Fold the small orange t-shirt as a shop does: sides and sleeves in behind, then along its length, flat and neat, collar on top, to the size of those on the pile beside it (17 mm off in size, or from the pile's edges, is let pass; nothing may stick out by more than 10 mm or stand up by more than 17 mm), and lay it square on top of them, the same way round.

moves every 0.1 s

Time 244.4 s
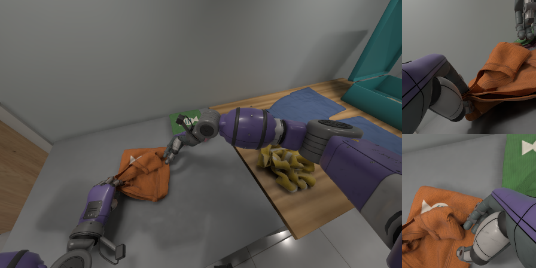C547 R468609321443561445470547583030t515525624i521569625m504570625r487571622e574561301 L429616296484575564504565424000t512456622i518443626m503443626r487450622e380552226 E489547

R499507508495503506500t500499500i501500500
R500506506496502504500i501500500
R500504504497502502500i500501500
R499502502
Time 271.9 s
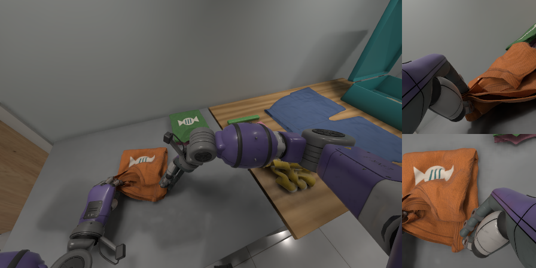C547 R469610297441559445497567574000t514543621i522554626m503556625r487551622e574566298 L429616296484575564504565424000t512456622i518443626m503443626r487450622e380552226 E489547

R500500500t501497502i499497500m501496500
hold
Rt501501501m500498500
Rt500502501m500499500
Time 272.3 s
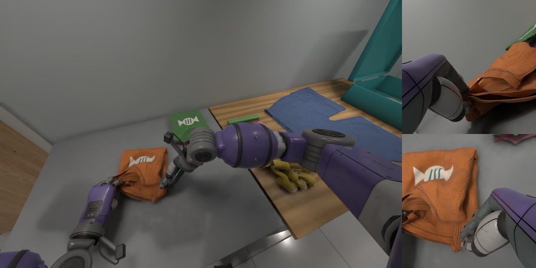C547 R469610297441558445497567574000t514539624i521551626m504551625r487551622e574566298 L429616296484575564504565424000t512456622i518443626m503443626r487450622e380552226 E489547

Rt501504501i500499500m500499500
Rt501506498i499495498m501498499
Rt502514495i499491496m501496498
R500500500501499500500t502518492i498489495m500495497
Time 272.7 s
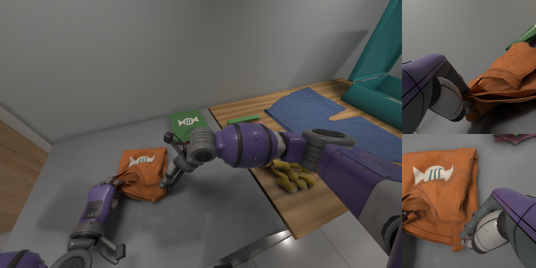C547 R469610297441559445497567574000t514542624i521550625m505550625r487551622e574566298 L429616296484575564504565424000t512456622i518443626m503443626r487450622e380552226 E489547

Rt502515494i499490496
R500499500501500500500t501505498i500496499m500498500
Rt501500499i501498499m501500500
Ri500498499
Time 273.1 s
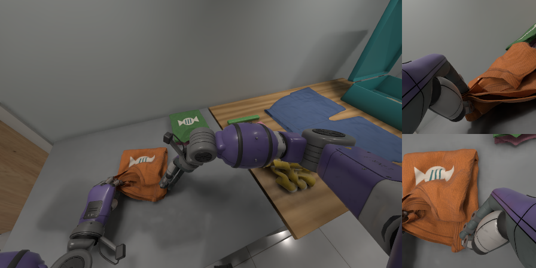C547 R469610297441559445497566575000t514541624i522550625m504550625r487551622e574566298 L429616296484575564504565424000t512456622i518443626m503443626r487450622e380552226 E489547

hold
Rm500499500
hold
Rt501502500i500499500m499500500
R500499500501499500500t501499500i500502500m500503500r500503500
R500499501503498501500t500495501i500507501m500507501r500506500
R500498501505497501500t500494500i500510501m500508500r500507500
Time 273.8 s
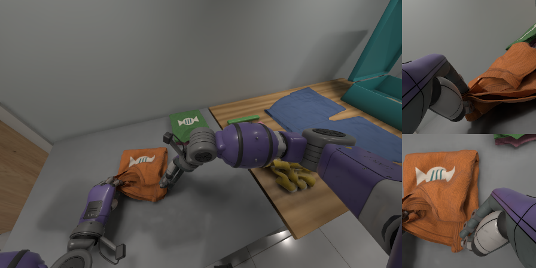C547 R469610297441560445496565576000t514540623i522552626m504551625r487553622e574565298 L429616296484575564504565424000t512456622i518443626m503443626r487450622e380552226 E489547

R500497501506496501500t501495501i499506500m500506500r500506500
R500496502507495501500r500503500
R500496503509494502500t500498500i499501499m500503500r500502500
R500495503510493502500t500499500m500502500
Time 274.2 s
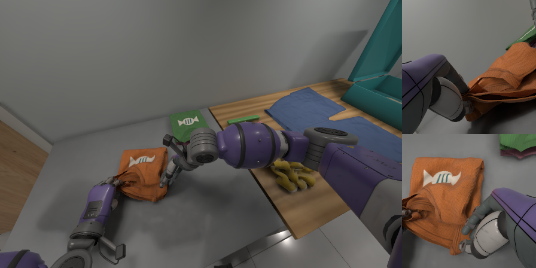C547 R469608298444565448488556582009t515535624i521559626m504559625r487559622e575565299 L429616296484575564504565424000t512456622i518443626m503443626r487450622e380552226 E489547

R500495503511493502500t500498500i500502500m500502500r500502500
R500495504512493503500
R500494503513492503500t500498500i500502500m500502500r500503500
R501494503514491503500t500498500r500502500
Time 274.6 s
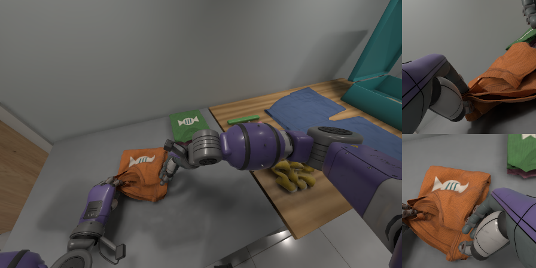C547 R469606299447571454477540589013t515533624i521561625m504561625r487562622e576564298 L429616296484575564504565424000t512456622i518443626m503443626r487450622e380552226 E489547

R500495503514490503500t500497500i500502500m500503500r500502500
R500495503514490503500t500498500i500502500m500502500e506495500
R500495504515491503500t500498500i500503500m500502500r500502500e506495500
R500496504515491503500i500502500r500502500
